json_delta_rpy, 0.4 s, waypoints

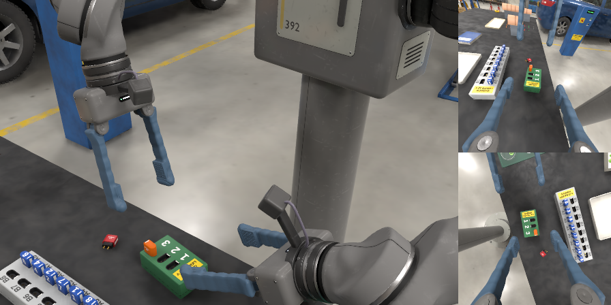R 519 7 162, 0 26 -97, 100 3 1, 72. L 499 156 114, 2 -88 -47, -100 -2 0, 95. Camera 809 483 560, -60 -60 -53, -71 71 0

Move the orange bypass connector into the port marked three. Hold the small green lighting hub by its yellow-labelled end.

{"right": {"position": {"x": 0.1, "y": 0.0, "z": 0.1}, "rotation": {"roll": -0.1, "pitch": 0.1, "yaw": -0.6}, "grip": 0.65}, "left": {"position": {"x": 0.1, "y": -0.2, "z": 0.1}, "rotation": {"roll": -0.4, "pitch": 0.0, "yaw": 0.0}}}
